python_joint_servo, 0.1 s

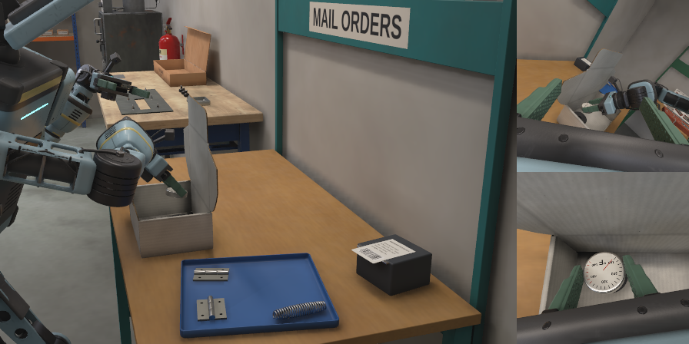R joints 97 -7 -90 96 -144 83 74, 440 189 905, 53 31 -79, 50 -87 0, 55. L joints -2 34 74 132 -52 76 -18, 288 413 1130, 72 -69 -7, -64 -70 32, 110. Torso joints 424. Base. Camera 652 -1312 1421, 0 95 -30, 100 -1 -1
right.servo_j([1.686, -0.125, -1.571, 1.680, -2.515, 1.447, 1.287])
right.gripper.move(0.055)
left.servo_j([-0.037, 0.589, 1.292, 2.306, -0.906, 1.332, -0.321])
left.gripper.move(0.110)
torso.move(0.424)
base.move(0.000, 0.000, 0.000)

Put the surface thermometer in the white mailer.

right.servo_j([1.629, -0.124, -1.621, 1.622, -2.566, 1.378, 1.287])
right.gripper.move(0.036)
